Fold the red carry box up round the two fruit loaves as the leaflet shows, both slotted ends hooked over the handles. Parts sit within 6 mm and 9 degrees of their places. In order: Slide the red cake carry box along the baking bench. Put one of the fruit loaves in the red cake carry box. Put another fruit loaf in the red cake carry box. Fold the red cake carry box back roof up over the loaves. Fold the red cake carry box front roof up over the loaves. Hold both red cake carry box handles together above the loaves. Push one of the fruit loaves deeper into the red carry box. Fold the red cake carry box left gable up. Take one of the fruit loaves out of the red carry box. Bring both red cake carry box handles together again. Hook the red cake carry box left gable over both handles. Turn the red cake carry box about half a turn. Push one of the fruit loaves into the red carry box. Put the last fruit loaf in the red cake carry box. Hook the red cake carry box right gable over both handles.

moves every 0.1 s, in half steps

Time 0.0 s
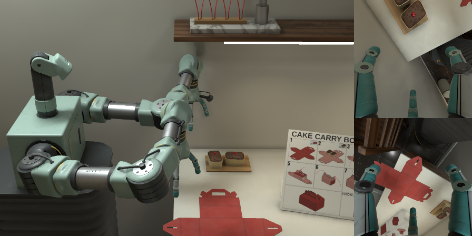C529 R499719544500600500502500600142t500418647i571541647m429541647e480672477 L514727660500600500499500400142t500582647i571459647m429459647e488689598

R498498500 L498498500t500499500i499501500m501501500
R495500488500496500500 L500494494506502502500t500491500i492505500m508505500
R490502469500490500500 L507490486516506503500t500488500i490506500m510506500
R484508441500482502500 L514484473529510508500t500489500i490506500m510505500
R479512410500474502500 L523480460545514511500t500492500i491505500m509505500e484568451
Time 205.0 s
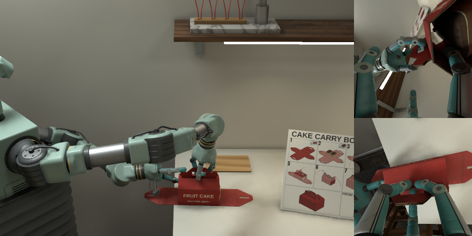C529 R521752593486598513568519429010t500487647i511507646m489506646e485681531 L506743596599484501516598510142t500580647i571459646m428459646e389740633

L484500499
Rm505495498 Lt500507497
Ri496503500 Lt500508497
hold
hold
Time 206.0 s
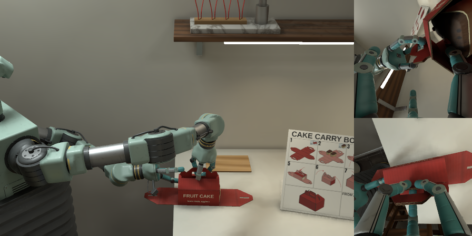C529 R522752593486598513568519429009t500487647i511506647m489506647e485681531 L504743596599483501516598510142t500581646i571459646m428459646e388741633

L498500496
L502498496t500508497
R496496500 L506498494498500500500
L511496493e513490483
R496494500i496504499 L511498493498498500500e516490479
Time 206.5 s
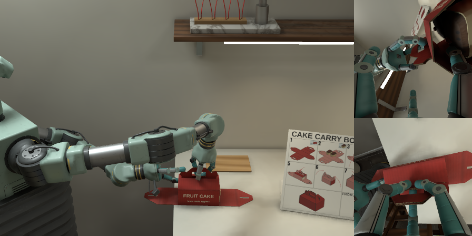C529 R521752593486598513568519429009t500487647i511506647m489506647e485681531 L506743595598483501517598510142t500583646i571459646m428459646e389740632

L511496493498498500500
R496494500 L511496493498498500500
R496494498 L511494493498498500500t500505498
R496492498 L512494495
L514492495498498498500t500503498
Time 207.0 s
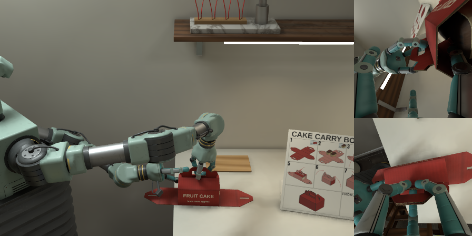C529 R521751592486598513568519429010t500487647i511507647m489507647e485680531 L509742595598482503517598510142t500585646i571459646m428459646e391739629

Ri496503499 L516494497
L516494497498498498500t500502499
L516496497498498498500
Rm505496497 L512496497t500501500
hold
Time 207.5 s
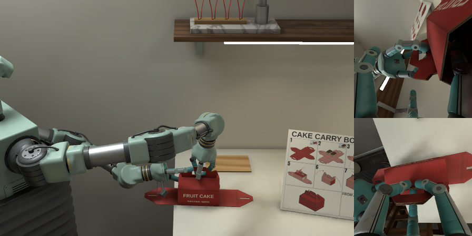C529 R521751592486598513568519429010t500487647i511507647m489507647e485680531 L513742594598481504518598510142t500585646i571459646m428459646e394738624

Lt500500501
Ri495503499 Lt500501500
L498496500t500500499
Rm504495497 Lt500500499
Lt500500499
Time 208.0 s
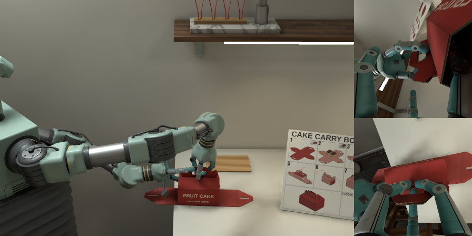C529 R521751592486598513568519429010t500487647i511507647m489507647e485680531 L513742594598481505518598510142t500583646i571459646m428459646e394737624

hold
hold
Lt500501500
Ri495502499
hold
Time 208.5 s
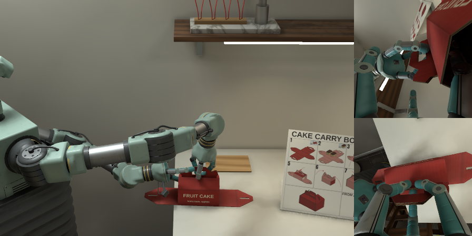C529 R521751592486598513568519429009t500487647i511507647m489506646e485680531 L513742594598481505518598510142t500582646i571459646m428459646e394737624

hold
hold
hold
hold
Rm505496497
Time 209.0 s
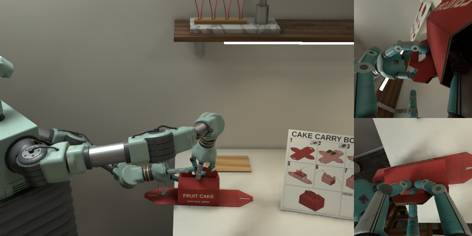C529 R522751592486598513568519429009t500487647i511506647m489506646e485680531 L513742594598481505518598510142t500582647i571459646m428459646e394737624

Ri496503498
hold
hold
hold
hold
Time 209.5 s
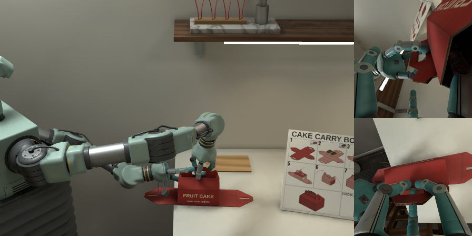C529 R521751592486598513568519429009t500487647i511507646m489506646e485680531 L513742594598481505519598510142t500582647i571459646m428459646e394737624

Ri496502499
hold
hold
hold
hold
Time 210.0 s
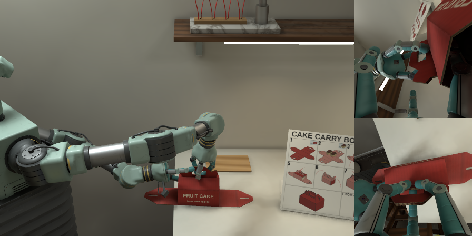C529 R521751592486598513568519429009t500487647i511506646m489506646e485680531 L513742594598481505519598510142t500582647i571459646m428459646e394737624

Ri496502500m504496498
hold
Lt500500499
Lt500500499
Lt500501500
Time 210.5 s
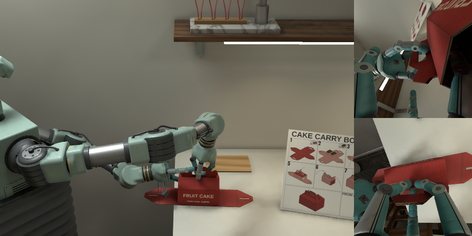C529 R521750592486598513568519429009t500487647i511506647m489506647e485680531 L513742594598481505519598510142t500582646i571459646m428459646e394737624

Lt500501500
R496498500
hold
hold
Ri496503499 Lt500501500
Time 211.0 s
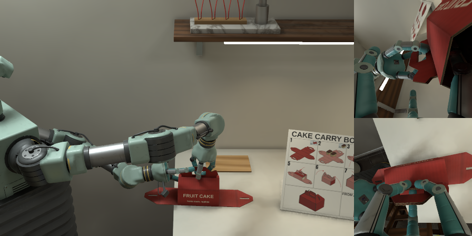C529 R522750592486598513568519429009t500487647i511506647m489506647e485680531 L513742594598481505519598510142t500582646i571459646m428459646e394737624

hold
hold
Ri497503499
hold
hold
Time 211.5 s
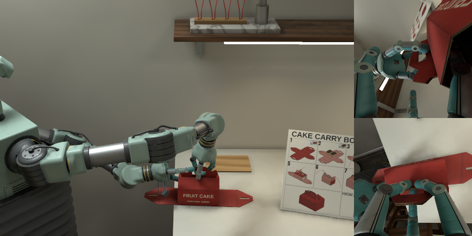C529 R522751592486598513568519429009t500487647i511506646m489506647e485680531 L513742594598481505519598510142t500582647i571459646m428459646e394737624

Rm505497498
hold
hold
hold
hold
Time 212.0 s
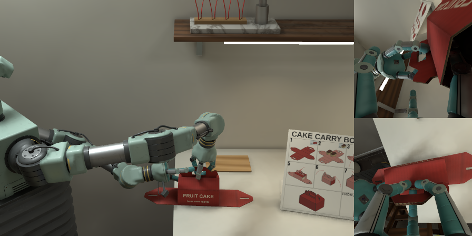C529 R521751592486598513568519429009t500487647i511506646m489506647e485680531 L513742594598481505519598510142t500582647i571459646m428459646e394737624

hold
hold
hold
hold
hold
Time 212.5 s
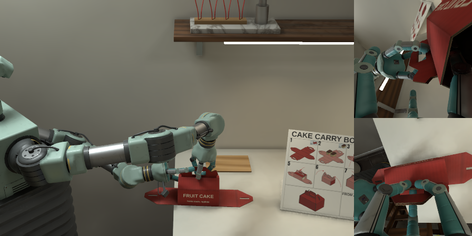C529 R521751592486598513568519429009t500487647i511506646m489506647e485680531 L513742594598481505519598510142t500582647i571459646m428459646e394737624

hold
hold
hold
hold
hold
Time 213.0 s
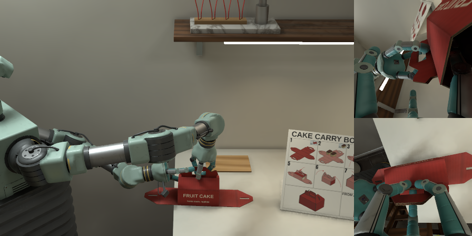C529 R521751592486598513568519429009t500487647i511506646m489506647e485680531 L513742594598481505519598510142t500582647i571459646m428459646e394737623

hold
hold
hold
hold
Ri497503500m505497497 L488496499
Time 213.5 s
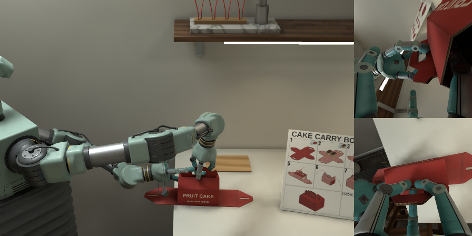C529 R521751592486598513568519429009t500487647i511506646m489506647e485680531 L513742594598481505519598510142t500582647i571459646m428459646e394737623

L480496498500502500500
L468494504498506500500
L459494507496510502500
L453494508492516503500
R496498498 L454494502487522507500
